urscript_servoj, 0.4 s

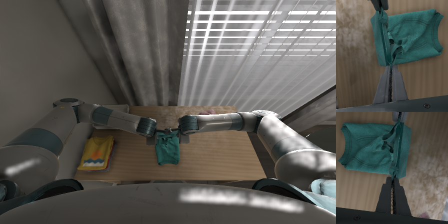R joints 52 30 -90 130 38 -93 5, 422 -71 918, 24 8 -97, 97 2 24, 4. L joints 61 29 -102 131 -140 89 19, 412 75 917, 24 -6 -97, -97 -6 -24, 4. Torso joints 875. Base. Head 0 54. Camera 128 0 1590, 58 0 -82, 0 -100 0
servoj([0.9111, 0.5287, -1.5673, 2.2673, 0.6695, -1.6293, 0.0792]) # right
rq_move(246) # right
servoj([1.0693, 0.5100, -1.7744, 2.2929, -2.4515, 1.5551, 0.3242]) # left
rq_move(248) # left
set_torso([0.875])
set_base([0.000, 0.000, 0.0000])
set_head([-0.0023, 0.9507])

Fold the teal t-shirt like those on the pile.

servoj([0.8113, 0.5220, -1.6573, 2.3436, 0.4619, -1.6874, 0.1674]) # right
rq_move(250) # right
servoj([0.9683, 0.4690, -1.8580, 2.3534, -2.6405, 1.6578, 0.4231]) # left
rq_move(251) # left
set_base([0.000, 0.000, -0.0003])
